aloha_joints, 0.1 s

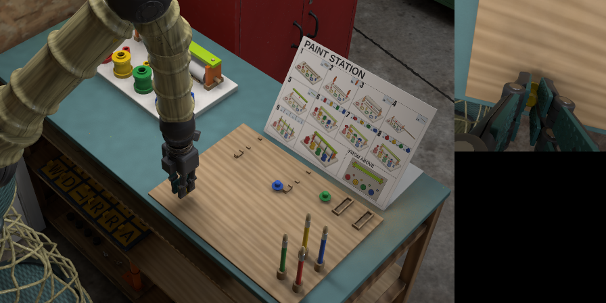R joints 145 23 -6 136 -71 -16 48, 489 -341 70, 1 -1 -100, 7 -100 1, 11. Torso joints 619. Base. Camera -154 -1259 1407, 44 51 -73, 76 -65 0
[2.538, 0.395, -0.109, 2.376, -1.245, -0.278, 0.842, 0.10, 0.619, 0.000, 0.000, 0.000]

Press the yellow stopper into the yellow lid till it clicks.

[2.526, 0.344, 0.007, 2.369, -1.176, -0.317, 0.893, 0.00, 0.617, 0.000, 0.000, -0.001]
